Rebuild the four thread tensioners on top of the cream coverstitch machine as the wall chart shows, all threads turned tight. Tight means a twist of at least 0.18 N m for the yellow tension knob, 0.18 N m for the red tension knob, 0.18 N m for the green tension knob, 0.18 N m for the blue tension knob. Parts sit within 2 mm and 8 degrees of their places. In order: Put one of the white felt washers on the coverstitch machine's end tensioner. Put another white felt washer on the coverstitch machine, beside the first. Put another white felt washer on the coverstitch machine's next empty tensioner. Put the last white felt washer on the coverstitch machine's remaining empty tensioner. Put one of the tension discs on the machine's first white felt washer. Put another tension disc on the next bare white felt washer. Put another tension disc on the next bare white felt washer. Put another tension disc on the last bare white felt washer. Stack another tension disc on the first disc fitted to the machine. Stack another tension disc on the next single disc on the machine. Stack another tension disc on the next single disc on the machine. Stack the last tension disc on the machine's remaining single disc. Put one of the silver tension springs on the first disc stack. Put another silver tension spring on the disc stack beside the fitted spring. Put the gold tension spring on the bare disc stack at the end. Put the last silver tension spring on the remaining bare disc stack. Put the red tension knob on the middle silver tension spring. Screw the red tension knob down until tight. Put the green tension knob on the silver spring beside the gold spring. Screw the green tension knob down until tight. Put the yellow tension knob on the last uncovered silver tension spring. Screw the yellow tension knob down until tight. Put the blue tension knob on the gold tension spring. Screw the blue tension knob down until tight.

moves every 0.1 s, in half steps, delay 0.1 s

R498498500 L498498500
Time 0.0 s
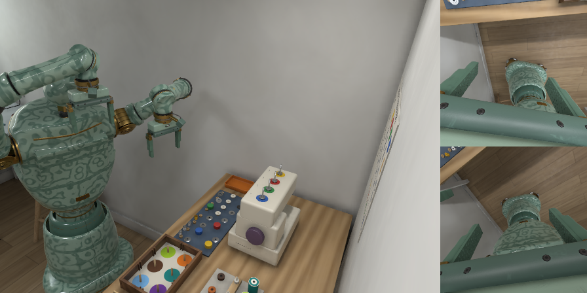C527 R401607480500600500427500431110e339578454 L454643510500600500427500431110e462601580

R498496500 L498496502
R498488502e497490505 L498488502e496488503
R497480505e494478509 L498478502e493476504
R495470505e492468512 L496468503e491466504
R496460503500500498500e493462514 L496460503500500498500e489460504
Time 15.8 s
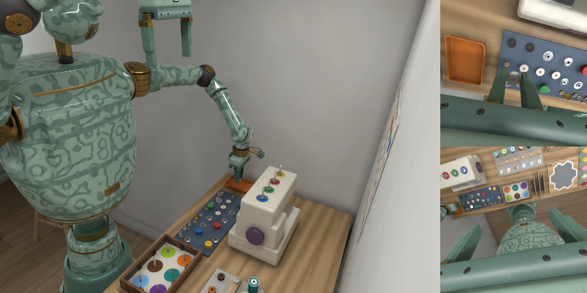C527 R476536418505600497450500413110e413510389 L528680523501600499452500412022e487580563

L528396465
L530398463
L534400461
L536402457500502500500e523470476
L541406456
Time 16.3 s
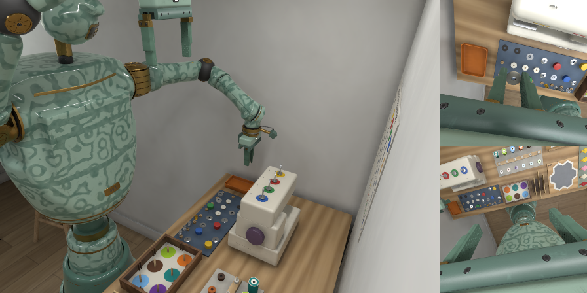C527 R475536418505600497450500413110e413510389 L536653514500600500452500412022e488575562

L547410454
L557422450
L570438445
L580466442
L582492444
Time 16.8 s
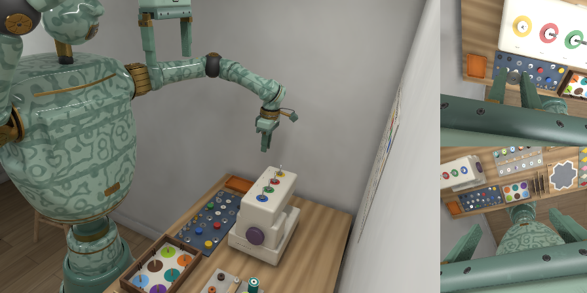C527 R475536418505600497450500413110e413510389 L550632501500600499452499412022e497567549

L560516460
L534530479
L513524495
L502510500500500498500
hold
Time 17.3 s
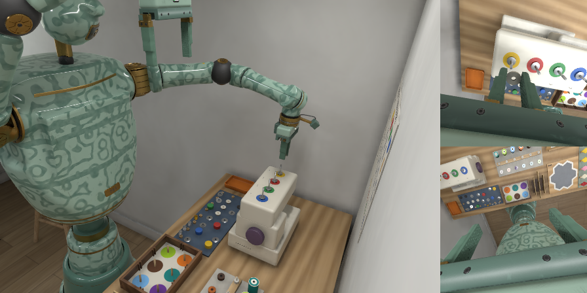C527 R476536418505600497450500413110e413510389 L564635492500600500452500413022e504569532

hold
L498516504
L497534506
L497540506
L498536504e500506498
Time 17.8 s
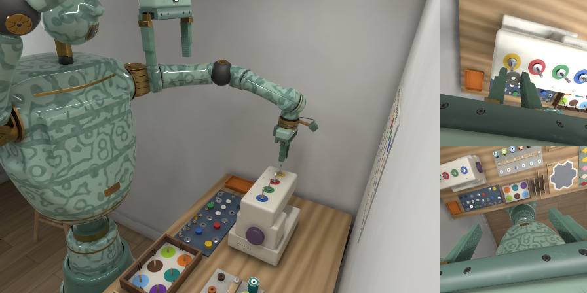C527 R475536418505600497450500413110e413510389 L563639493500600500452500412022e504572533

L498520502e500504500
Le500500500
L498500502
hold
hold
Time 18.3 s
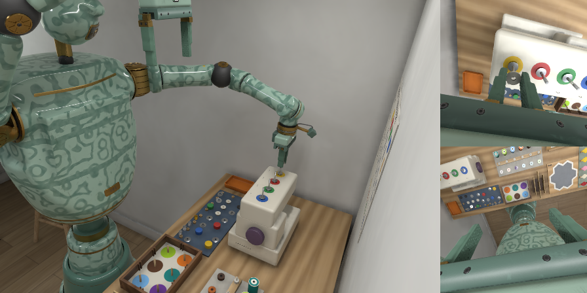C527 R476536418505600497450500413110e413510389 L563643494500600500452500412022e504572533

L498500500
L498502502
L498506502
L500510500
L500510500
L500510500
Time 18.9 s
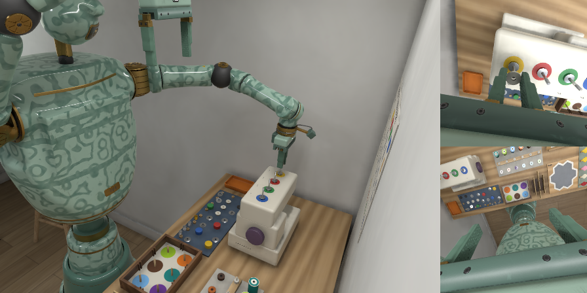C527 R475536418505600497450500413110e413510389 L563645494500600500452500413022e505572533

L498506500
hold
hold
hold
L500518500
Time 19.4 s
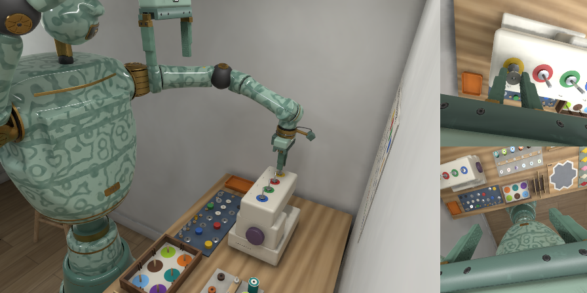C527 R476536418505600497450500413110e413510389 L563646494500600500452500413022e505573532

L500536500
L500538500
L500526500
L498512498
L498502500500500500510
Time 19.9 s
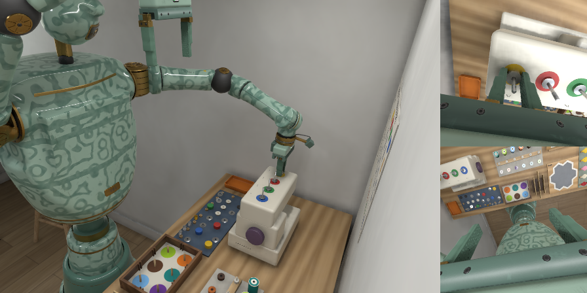C527 R476536418505600497450500413110e413510389 L563653494500600500452500412022e505577531

L498498500500500500509
hold
hold
L500494500
L500466500
L498434502
